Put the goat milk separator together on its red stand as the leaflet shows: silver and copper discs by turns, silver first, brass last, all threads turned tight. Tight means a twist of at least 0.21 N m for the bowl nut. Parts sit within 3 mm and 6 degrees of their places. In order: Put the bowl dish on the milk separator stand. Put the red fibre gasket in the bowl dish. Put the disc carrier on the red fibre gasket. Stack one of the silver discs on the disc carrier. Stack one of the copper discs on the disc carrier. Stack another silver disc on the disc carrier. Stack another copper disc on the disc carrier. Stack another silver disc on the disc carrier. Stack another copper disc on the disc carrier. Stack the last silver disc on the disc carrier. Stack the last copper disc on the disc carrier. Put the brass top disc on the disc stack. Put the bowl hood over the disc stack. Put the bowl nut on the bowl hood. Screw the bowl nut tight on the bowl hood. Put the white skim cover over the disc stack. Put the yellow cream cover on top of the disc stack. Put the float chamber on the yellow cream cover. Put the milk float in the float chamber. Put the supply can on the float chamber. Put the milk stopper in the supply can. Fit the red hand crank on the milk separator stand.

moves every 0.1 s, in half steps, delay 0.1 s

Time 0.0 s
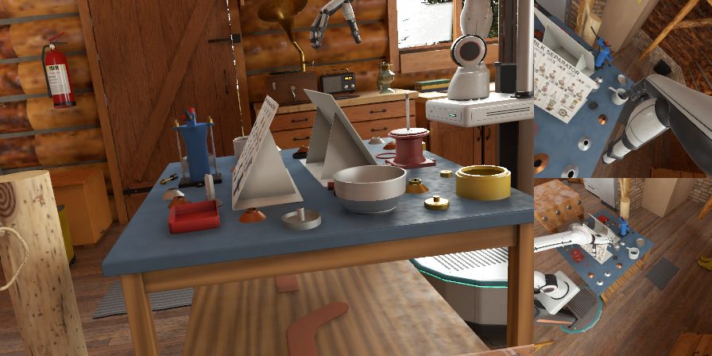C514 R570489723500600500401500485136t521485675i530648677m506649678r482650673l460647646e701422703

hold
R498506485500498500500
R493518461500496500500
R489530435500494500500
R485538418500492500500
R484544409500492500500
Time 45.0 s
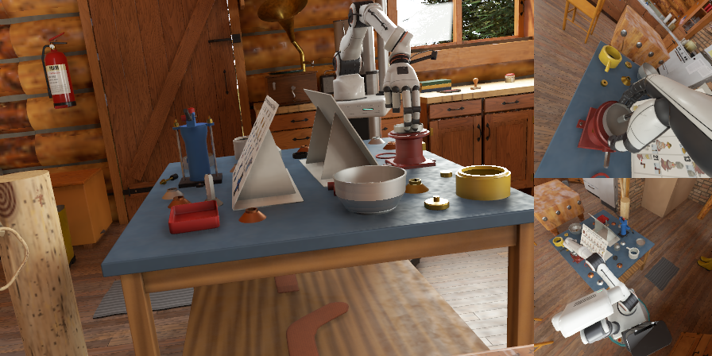C514 R608560626497600500480500402084t521513677i533617678m510619678r486561579l468559572e603463758

Rt500499500i500502500m500502500
Rt500499500i500503500m500503500
Rt500498500i500503500m500503500
Rt500495500i500506500m500504500r500498505l501498504
Rt500497500
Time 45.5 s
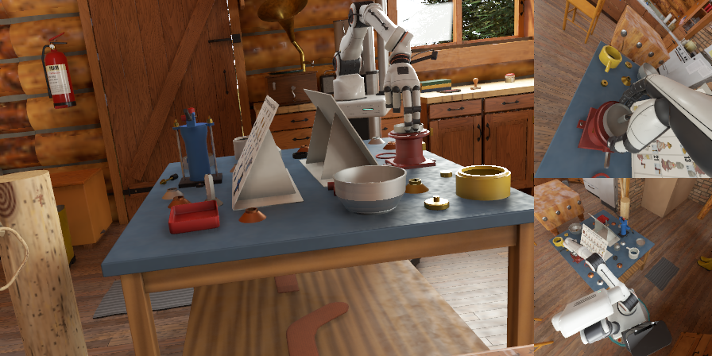C514 R608560626497600500480500402091t521510677i533621678m510623678r486561580l468559572e603463758

Rr500496506l501498508
Rr500498507
Rm499500499r500499506
Rr500501505l501500502
Rr500500503l501500502
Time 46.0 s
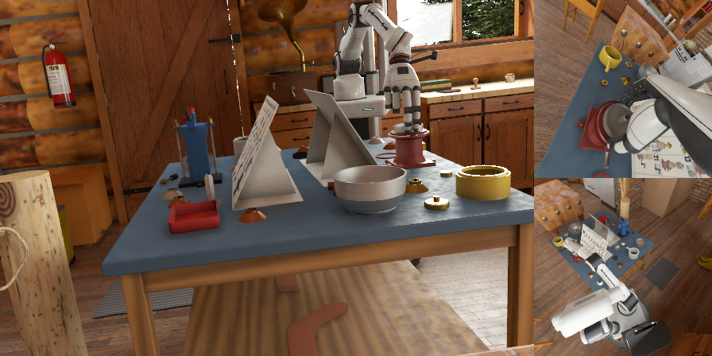C514 R608560626497600500480500402096t521508677i533625678m509625678r486557590l469556581e603463758

Rr500500503l500500502
Rl500499502
R499484504
R502462506
R504432507
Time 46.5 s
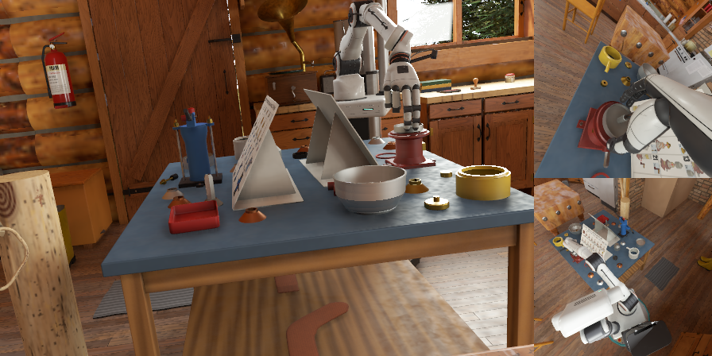C514 R608558626498600500480500402096t521508677i533625678m509625677r486557594l470555584e603462758

R502408506
R499392504
R499394502
R499408502
R499426502
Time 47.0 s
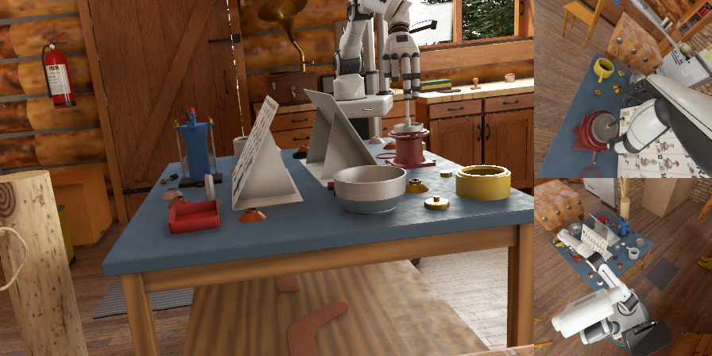C514 R609531627498600500480499402096t521508677i533625678m509625677r486557594l470555585e603455763

R499456502
R499480502
hold
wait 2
Rt500499500i500501501m500499500
Rt500494500i497507501m499484497
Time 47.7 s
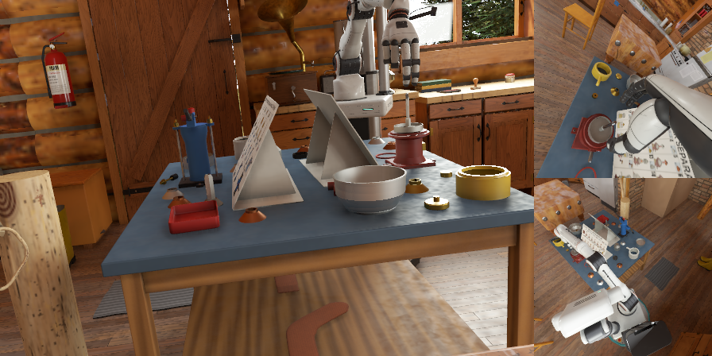C514 R609526627497600500480500402096t521508677i533626678m509625677r486557594l470555585e603455764

Rt500486500i493512501m498453474
Rt500481499i491518498m499445448
Rt501484498i492511498m501462444
Ri495508498m502486464
Rt500497499
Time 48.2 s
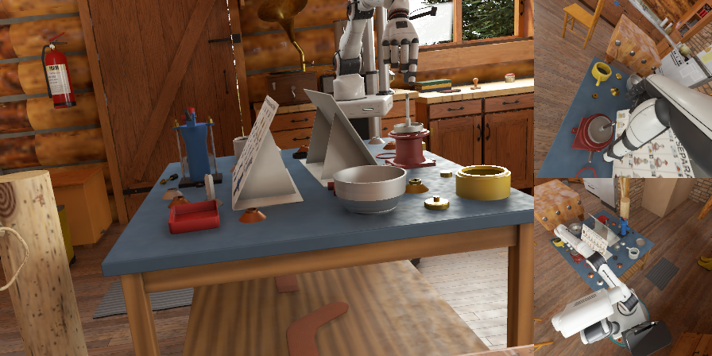C514 R609526627497600500480500402098t522485675i522647677m508562614r486557594l470555585e603455764

Rm501499492
Rm500500494
R492496508499506498500t500510502i500495502
R478496518499516496500t500516502i500489502
R464496528499528496500t500515501i500490501
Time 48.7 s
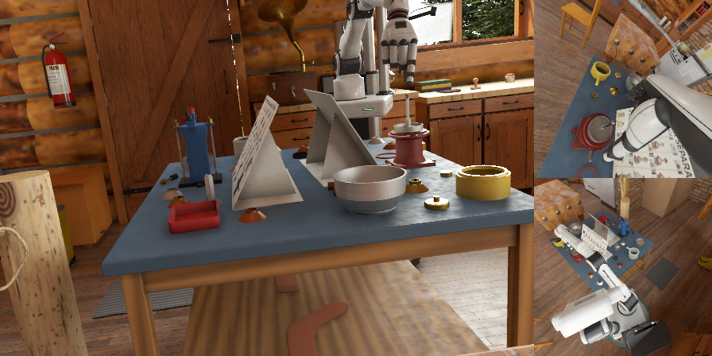C514 R607525628499600500474500403086t522494677i522642678m509562606r486557594l470555585e603453765

R454498537499540496500t500510500i500490500
R454504544497548495500t500510500i500489500
R459512548497552495500t500511500i500488500
R468522550497552495500t500510500i500489500
R478532549497552497500t500509500i500489500
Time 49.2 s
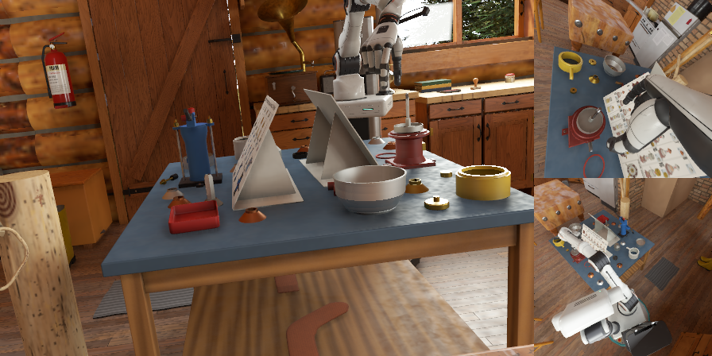C514 R597528639504600495435499424058t522513677i522623678m509562605r486557594l470555585e602445773

R488552549497552497500t500508498i500488496
R506576544498546499500t500508494i500488490
R519592540498542501500t500508488i501488481
R524596537498540501500t501508484i502489483
R526598536498538499500t500503492i502490491
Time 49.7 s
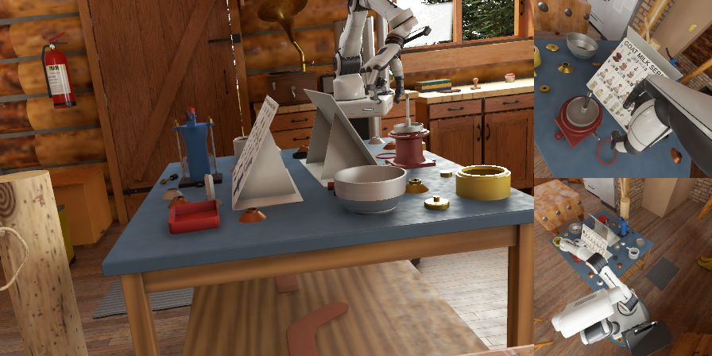C514 R598548650504599489409499458032t522527664i523601659m509562605r486557594l470555585e608447771

R526598536498538499500t501506491i502490498
R526594534496536499500t501510494i501489500
R526596536496536499500t502511495i501495500
R524594535498536499500t501508498i500495499
R526594534498536499500
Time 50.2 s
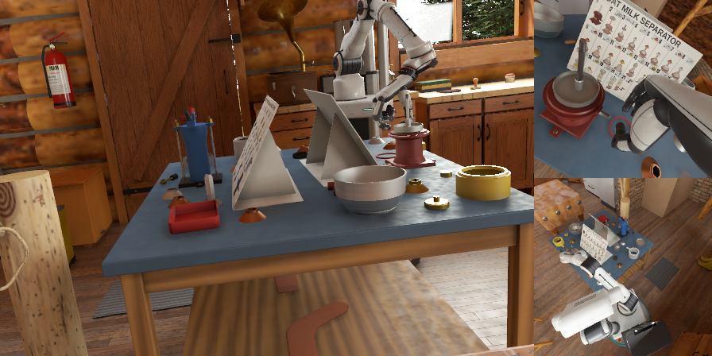C514 R605575659500599484400499493013t524540655i525589657m509561605r486557594l470555585e616459763

R520576528498530499500t500507500i500497500
R514552521498522499500t500499499i500498499r500500499
R508528512498512499500t500498500i500499500r499500500
R505516509499504498500t500503500
R501506504
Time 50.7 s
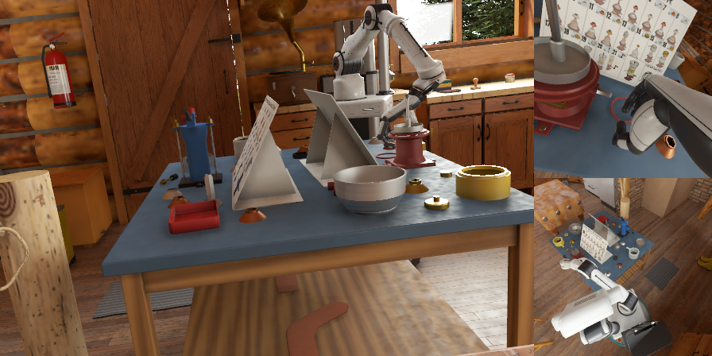C514 R609589663498598482401500511011t524542654i525586656m509561605r486557594l470555585e620467758

Rt501504499i501497499m500500499r500500499l501500499
R499498502t500502500i500499500m500501500r501500500l501500500
Rt500501499i500498499
Rt500504499i500496499m500500497r500501497l500501497
Rt500500501i500501500m500500501r499500500l500501500
Rl500500501
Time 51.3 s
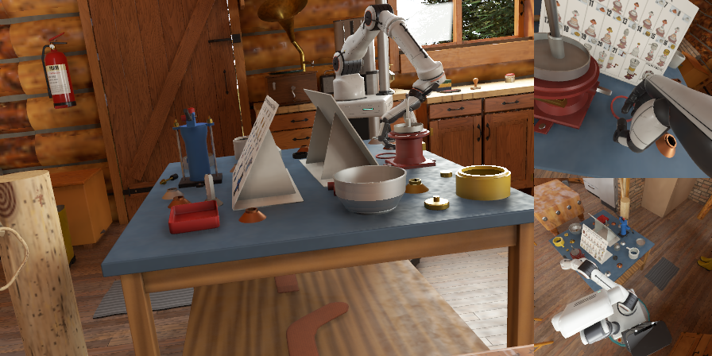C514 R609589664498598482401500511002t525549654i526583656m509562603r486557592l470556583e620467758

Rt500499501r500500502
hold
hold
R499512502500502500500
R497526505
R497528505
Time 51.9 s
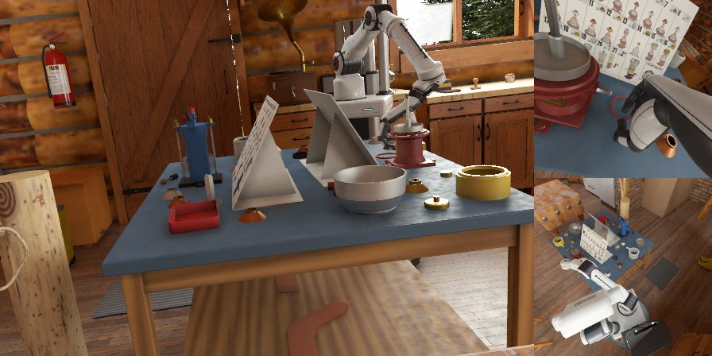C514 R609592664498598483401500512004t524548655i525586656m509562606r486557594l470555584e620469757

R497520503
hold
R499502502
Rt500502500i500498500
Rt500505500i500496500
Ri500496501
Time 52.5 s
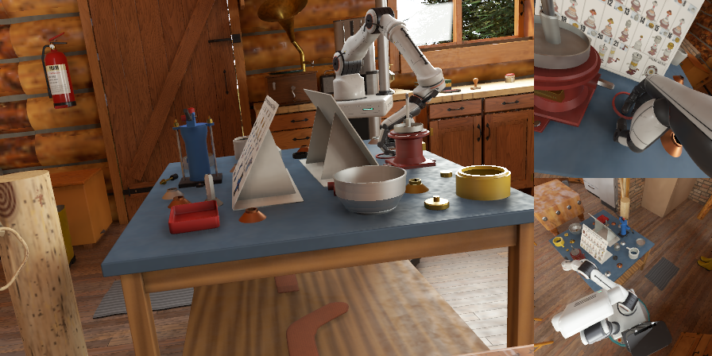C514 R609595664498598482401500512003t525549654i525586656m509562606r486557594l470555584e620471756

Ri500496501
Rt500502501i501496501
Rt500502500i501495500
Rt499503500i500495500
Rt500503500i500495500
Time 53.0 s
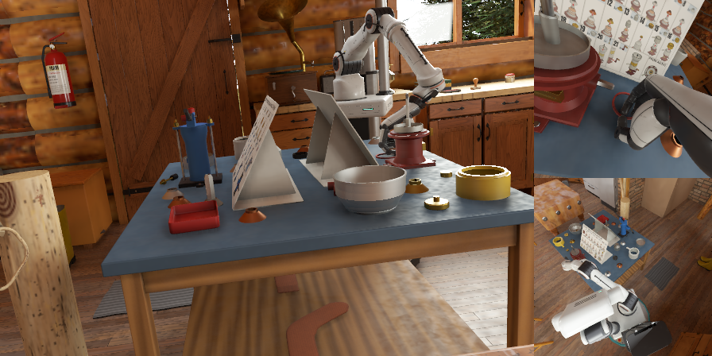C514 R609595664498598482401500512000t525554654i527579657m509562606r486557594l470555584e620471756

Rt500503501
Rt500499500i500499500
Rt501502498i501497498m500500496r500500496l501501497
Rm500499495l501501496
Rt500503499m500500495r500500496
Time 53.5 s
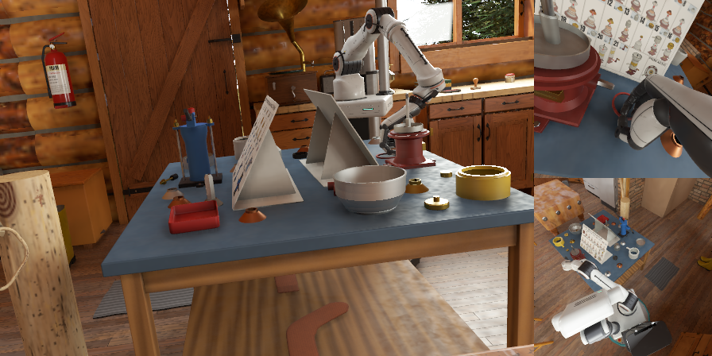C514 R609595664498598482401500512000t525556654i527576656m509562603r486557591l470556582e620471756

Ri500497499m500500495r500500496l501501497
Rm500500496r500500496l500501497
Rm500500496r500501496l500501497
Rm500500496r500501496l500501497
R499498502
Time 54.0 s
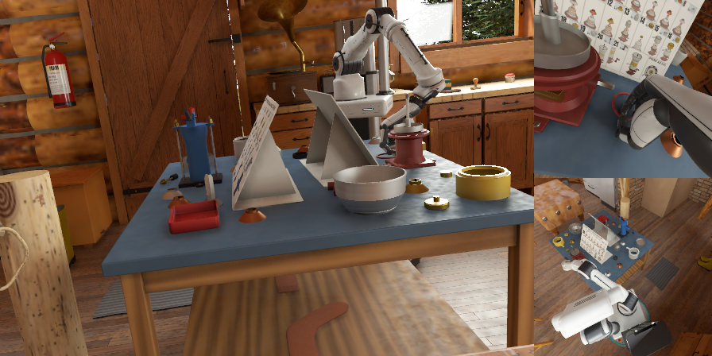C514 R609595664498598482401500512000t524556654i526576656m509562595r486558585l470558577e620471756

R497484503m500501497r499501497l500501497
R495464503
R496434499500498500500r499502498
R495412497500496500500r500501500l501499501
R494398493500494500500m500500501r500501501
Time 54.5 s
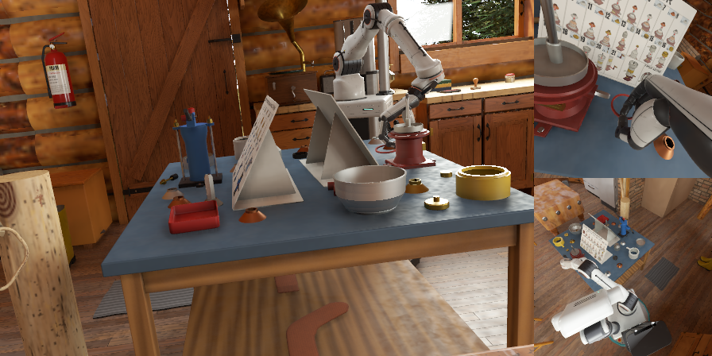C514 R608583664498598482400500510000t524556654i526576657m509563592r486559582l469559574e618463760

R493392489500492500500
R492390488502490499500i501496498
R492390488500490500500t501503499m500500499r500500499
R494390485500490500500l500501499
R494390485501490502500
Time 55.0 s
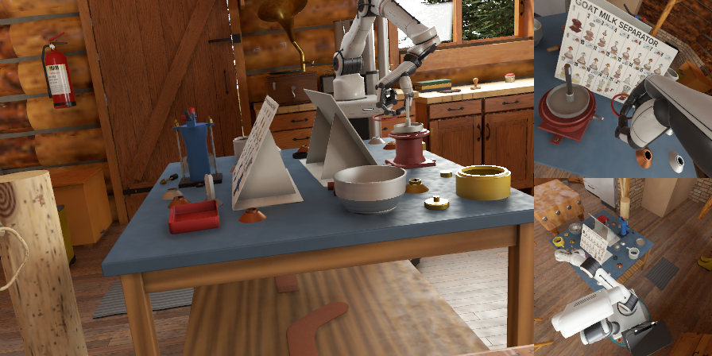C514 R606553660501598482400501500000t524556654i527575657m509563592r486560582l469558575e614451769

R493394483501488502500
R494398477500482500500
R499418457498468501500
R504446439498454501500i500497499
R517472431498450501500i500497498
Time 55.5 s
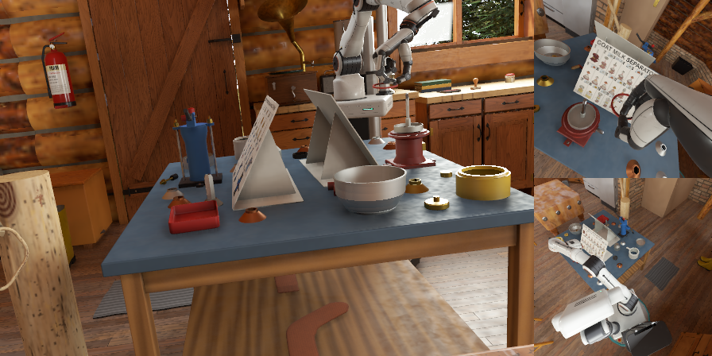C514 R606530651503598483402500480000t524556654i527575657m509563592r486560582l469559574e612446773

R526488435496452501500
R529504453496460499500i501496498
R523512471496470499500t501504498
R515512486496484499500
R507508494
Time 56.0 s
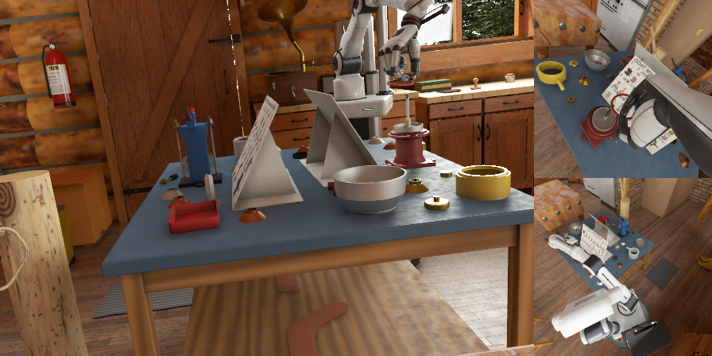C514 R612530638509599485416499446000t524556654i527575657m509563592r486560582l469559574e611449770

R503504497498498499500i500497498
Rt500502499i500498499m500500502r500500501l501499501
Rm500500503r500500502l501499502
Rm500500503r500499503l501499503
Rm500500503
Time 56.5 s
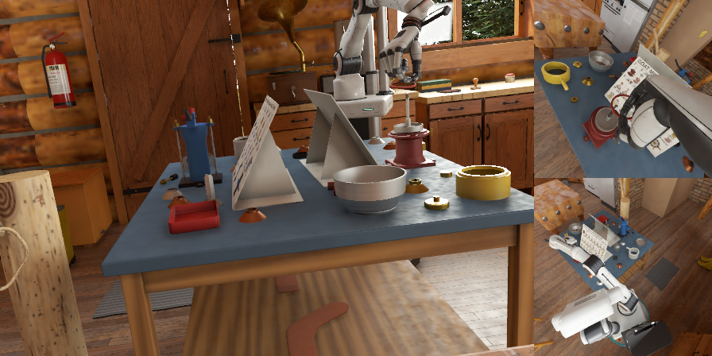C514 R613531637509598484417499445000t524556654i526576657m509562594r486559584l470558576e611449769

hold
hold
R496516501
R492538500
R492560500
R496566501
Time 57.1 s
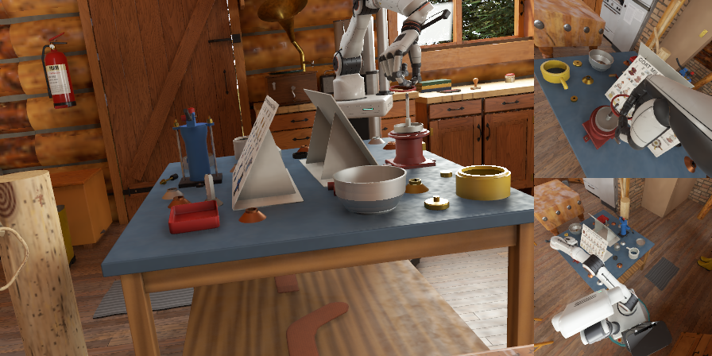C514 R612535636509598484417499445000t524556654i526576657m510562596r486559585l470558577e611450768

R501570504
R501570502
R499566502
R499558502
R499542502
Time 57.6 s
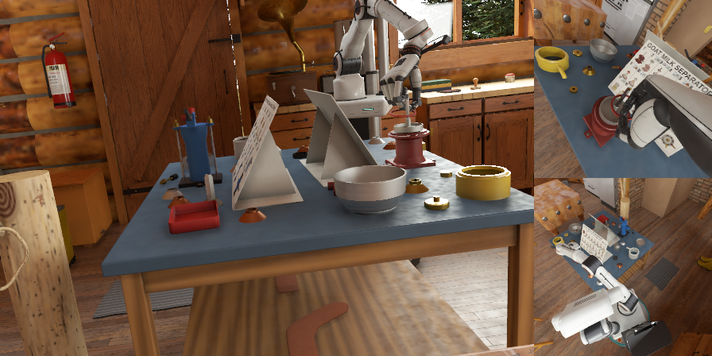C514 R612556636510598484417499445000t524556654i526576657m510562596r486559585l470558577e611457763

R499528504
R499512502t500501500i500499500
Rt500499500i500501500
Rt500498500i500502500
Rt500495500i499506500m500500502r500499502l500499502
